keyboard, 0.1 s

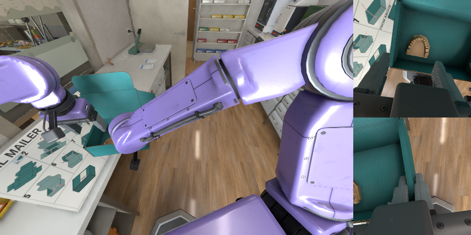R -123 395 281, -8 82 56, 99 0 14, 13. L -290 318 252, -3 98 21, 99 0 16, 71. Base. Camera 597, 0 73 69, 100 0 0

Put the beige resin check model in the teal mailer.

R> x13 L> a27 r5 s10 q3 z3
